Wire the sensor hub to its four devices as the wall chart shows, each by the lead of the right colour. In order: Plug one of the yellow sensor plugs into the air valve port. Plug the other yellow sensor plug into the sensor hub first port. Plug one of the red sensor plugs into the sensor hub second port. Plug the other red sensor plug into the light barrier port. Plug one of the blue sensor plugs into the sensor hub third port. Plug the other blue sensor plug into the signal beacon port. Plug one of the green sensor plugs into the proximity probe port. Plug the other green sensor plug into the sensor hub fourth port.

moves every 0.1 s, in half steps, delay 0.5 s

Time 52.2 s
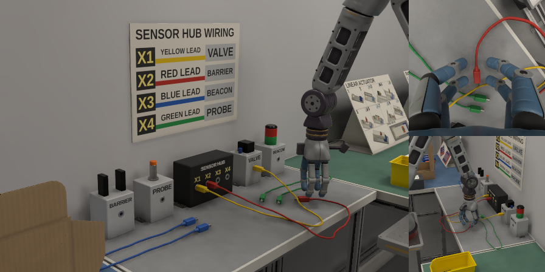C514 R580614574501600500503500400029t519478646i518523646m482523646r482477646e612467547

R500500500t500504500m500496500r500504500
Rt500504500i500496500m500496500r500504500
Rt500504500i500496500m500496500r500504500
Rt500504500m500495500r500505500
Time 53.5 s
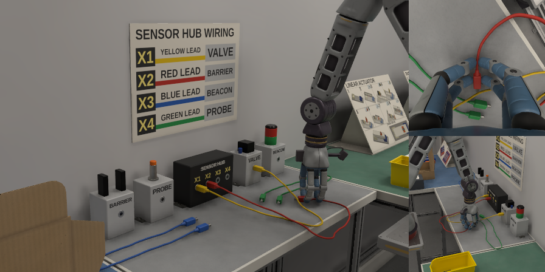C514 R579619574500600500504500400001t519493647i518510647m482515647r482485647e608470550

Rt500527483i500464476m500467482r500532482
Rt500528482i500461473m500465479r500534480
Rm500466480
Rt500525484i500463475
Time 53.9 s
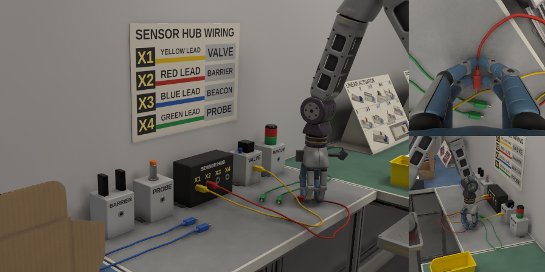C514 R579619574500600500504500400000t519494649i518509649m482515647r482485647e608470550

hold
hold
hold
R508500500
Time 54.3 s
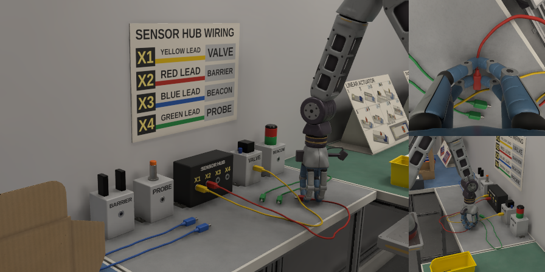C514 R579619574500600500504500400000t519498647i518506648m482512646r482488646e608470550

R519500501i500462474
R529498500
R531496500
R523482502
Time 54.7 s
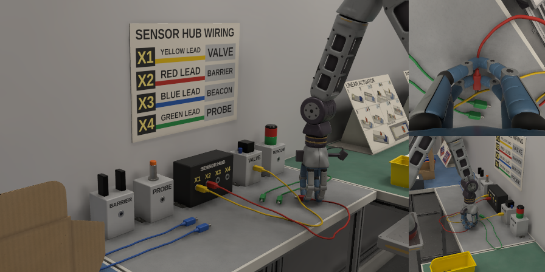C514 R579619574500600500504500400000t519498646i518507648m482512646r482488646e608470550

R513460501
R501422498
R490388493499502498500
R470362483499506498500
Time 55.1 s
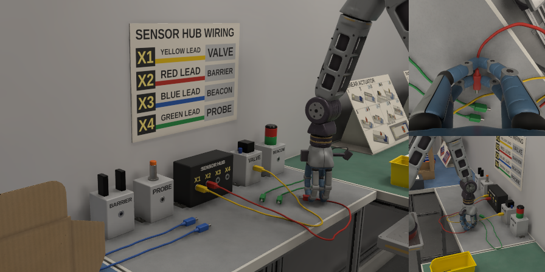C514 R584619574500600500504500400000t519498646i518507648m482512646r482488646e610469550

R453356474499508498500
R431374461499512498500
R413404450499516498500
R396444440498520499500
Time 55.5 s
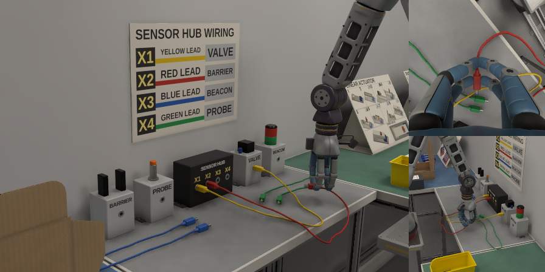C514 R586607574500600500504500400000t519498646i518507648m482512646r482488646e618464545

R388472436498522499500
R382494436498522499500
R383500433498522501500
R382504434498522501500
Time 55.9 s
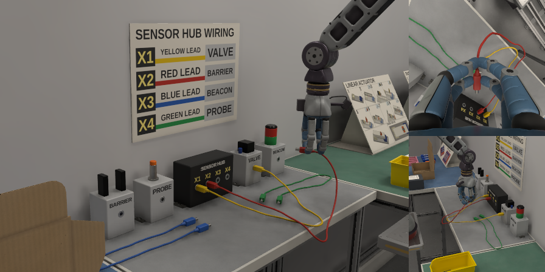C514 R575580568501600501497501400000t519498646i518507648m482512646r482488646e633456527

R383502433498522501500
R383502433498522499500
R383502433498522501500
R382502434498524501500
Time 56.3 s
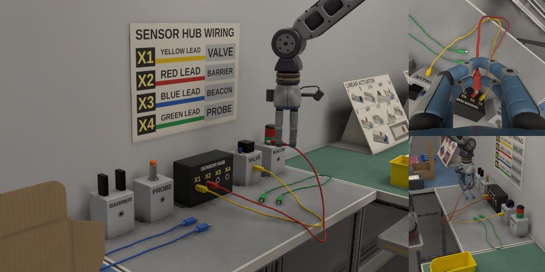C514 R552574554502600500481501402000t519498646i518507648m482512646r482488646e625458525

R383500433498522501500
R384502435498522499500
R386502434498522501500
R384506435500522500500
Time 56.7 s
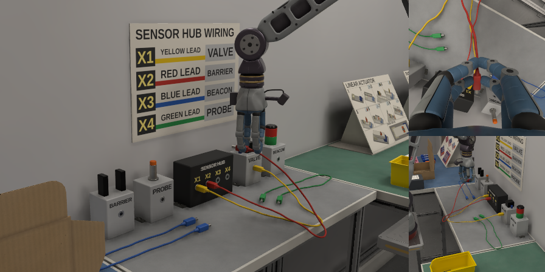C514 R528574540503600499466501406000t519498646i518507648m482512646r482488646e608463524

R384510435500522500500
R389532438498522501500
R396554442498520501500
R412584452498516501500
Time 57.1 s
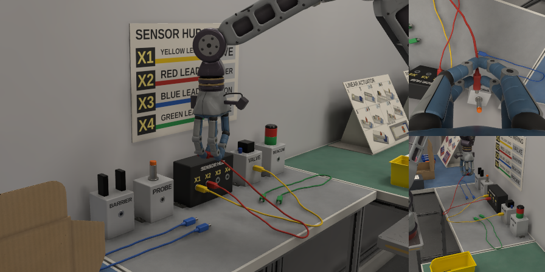C514 R504574526504600498451500413000t519498646i518507648m482512646r482488646e590473520

R431604461498512501500
R454604476499510502500
R471596485
R486568496501502502500
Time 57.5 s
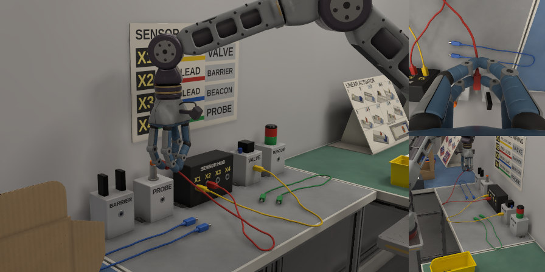C514 R481578512504600497438501422000t519498646i518507648m482512646r482488646e572490515

R497544497
R500518500
hold
hold
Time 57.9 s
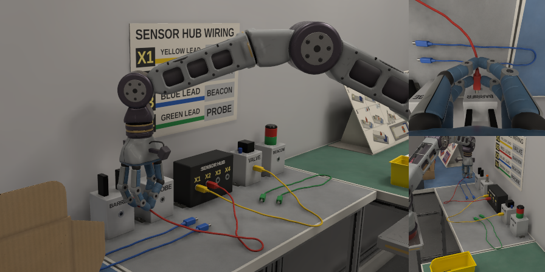C514 R468598505504600496431500428000t519498646i518507648m482512646r482488646e557511510

hold
hold
hold
hold
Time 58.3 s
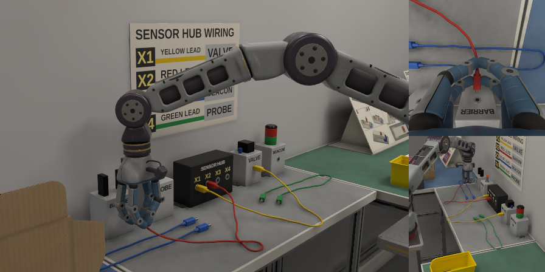C514 R467606504504600497431500428000t519498646i518507648m482512646r482488646e554517510

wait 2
R494500508497496497500
R488500516495494495500
R483502519495494495500
R484498517497496497500
R487500514
R493500510
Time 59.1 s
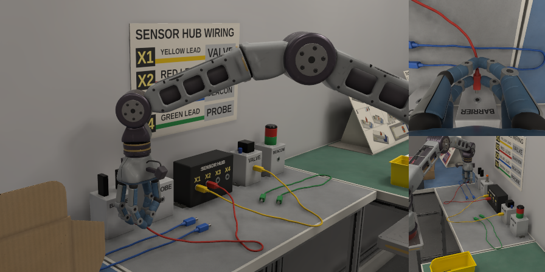C514 R467606504504600496431500428000t519498646i518507648m482512646r482488646e554517510

R493502506
R493504506
R495502505
R495498505
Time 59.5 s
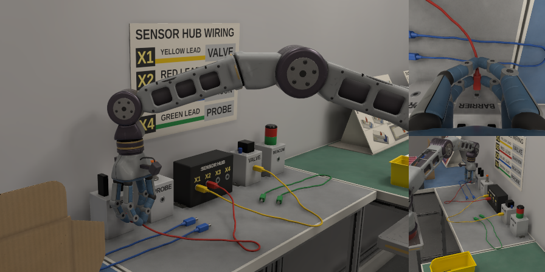C514 R463606508508600494434500425000t519498646i518507648m482512646r482488646e551524513

hold
hold
hold
R494498508
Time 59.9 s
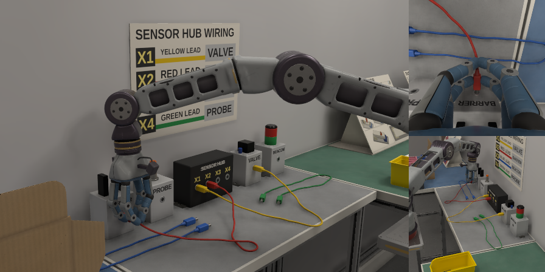C514 R462607509508600494434500425000t519498646i518507648m482512646r482488646e550527513

R489498511
R485498515
R486498516
R488498516
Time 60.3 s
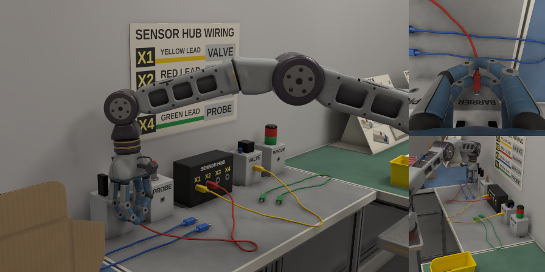C514 R462607509508599494434500425000t519498646i518507648m482512646r482488646e550528514

hold
hold
R499498502
R504500499
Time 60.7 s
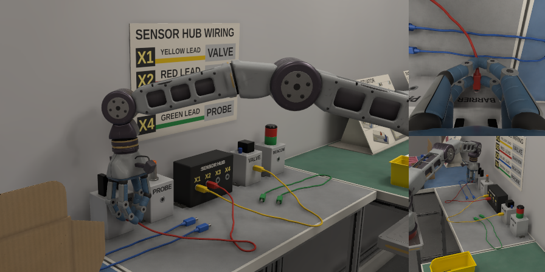C514 R461606510508599494434501425000t519498646i518507648m482512646r482488646e549531514

R504500499
hold
R502500499
hold
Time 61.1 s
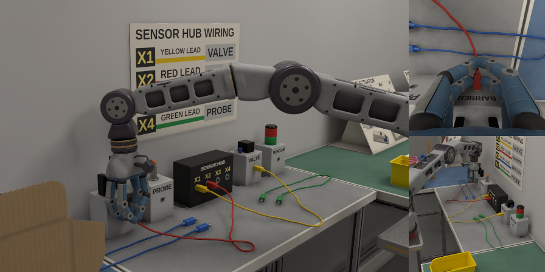C514 R460607511508599493434501425000t519498646i518507648m482512646r482488646e549533514

Rt500524485i500463475r500533481
R500500500t500515490i500472483m500475487r500525487
R501500502t500498497i500493494m500491496r500508496
Rt500486500i500508498m500504500r500496500
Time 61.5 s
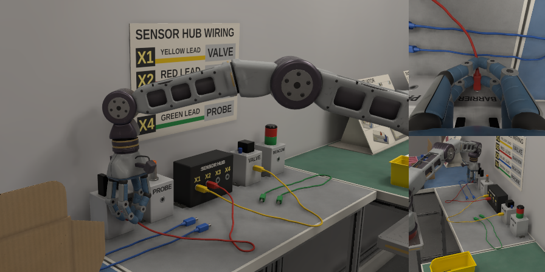C514 R461607511507600494434500425000t519498646i518507648m482512646r482488646e549530514

Rt500485501i500511500m500505501r500494501
Ri500511501m500505500r500494501
Rt500495501
Rt500499500m500501500r500499500
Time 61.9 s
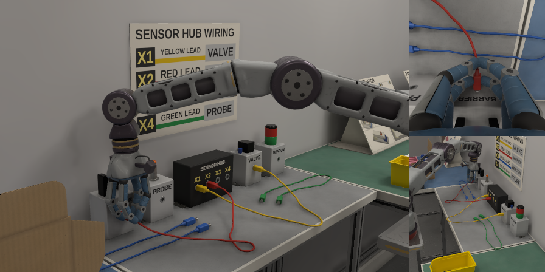C514 R461607510507600494434500425000t519498646i518507648m482512646r482488646e549530514

hold
Rt500498500i500502500m500501500r500499500
R499496498t500495500i500505500m500505500r500495500
R499490498t500493500i500507500m500507500r500493500
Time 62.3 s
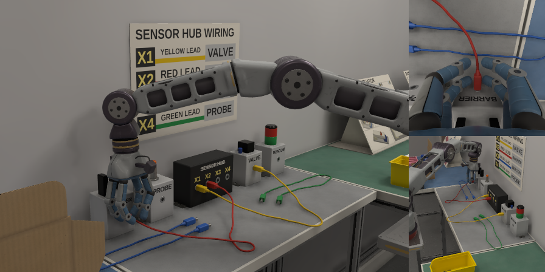C514 R461607511508600494434500425018t519482647i518516647m482518647r482482647e549530514

R504480499500502500500
R508474500500508500500
R516468500500518500500
R525468499500530500500
R536470502502544501500
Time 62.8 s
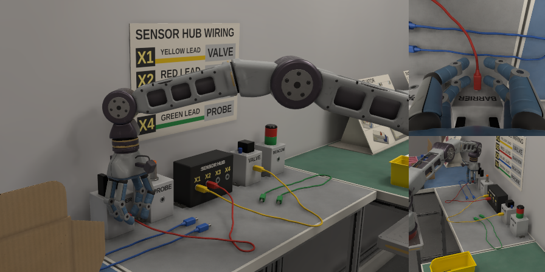C514 R461606510508600494434500425025t519479647i518520647m482521646r482479647e549530514

R545478504502554501500
R552486506502564501500
R554494508504570501500
R554498508504574501500
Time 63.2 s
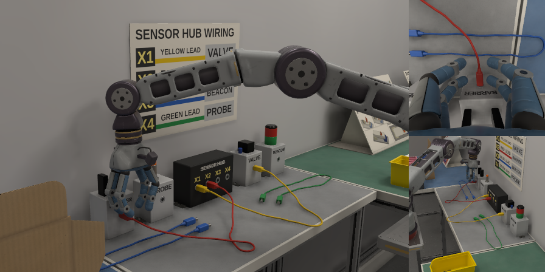C514 R463601510507600493427500431034t519475647i518525647m482525647r482475647e551524514

R555500510504574499500
R554502514504574499500
R552504514504574499500
R552512514503572497500
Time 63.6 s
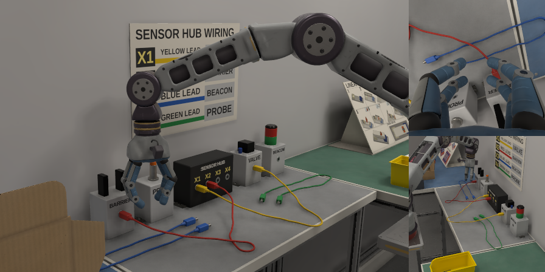C514 R472597511502600493406500466034t519475647i518525647m482525647r482475647e559507515

R550524517503570497500
R542538517503560497500
R535544515501550498500
R524548512501536498500
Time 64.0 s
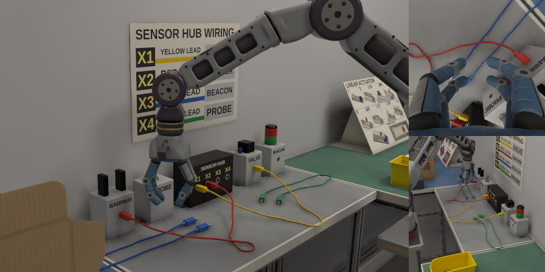C514 R484597514499600496402500519034t519475647i518525647m482525647r482475647e568494515

R517542510502526499500
R508532506
R503518503500504500500
R500510500
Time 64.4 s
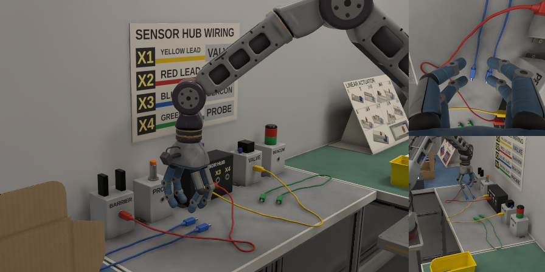C514 R493603518499600499421500562034t519475647i518525647m482525647r482475647e573488516

R500504500
hold
hold
R503510503500502500500t500504500i500496500m500496500r500504500
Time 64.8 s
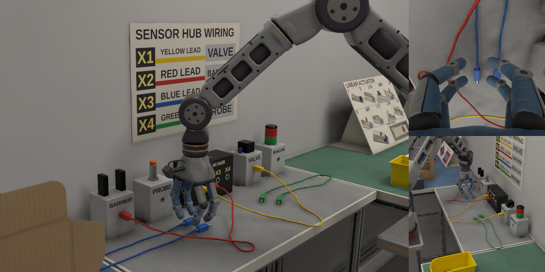C514 R496611519499600499432500573034t519475647i518525647m482525647r482475647e571490517

R505520505t500505500i500494500m500495500r500505500
R505530505500502500500t500505500m500495500r500505500
R505530503t500505500i500494500m500495500r500505500
R503524503t500505500i500494500m500495500r500505500
R501516502t500505500i500494500m500495500r500505500
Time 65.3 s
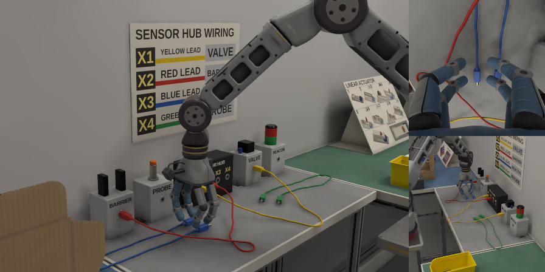C514 R496611519499600499432500573034t519475647i518525647m482525647r482475647e571491517

Rt500505500i500494500m500495500r500505500
Rt500505500i500494500m500495500r500505500
Rt500505500i500494500m500495500r500505500
Rt500505500i500494500m500499500r500501500
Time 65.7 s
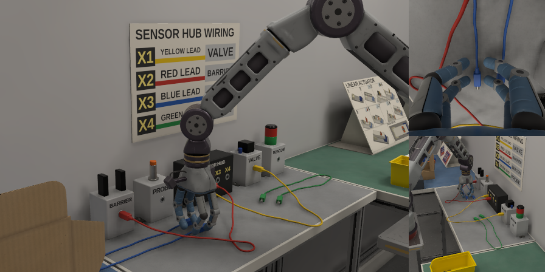C514 R497617520499600499433500574021t519482647i518518647m482519647r482481647e569493518

Rt500505500i500494500
Rt500505500i500494499
Rt500506499i500493499
Rt500507499i500492499
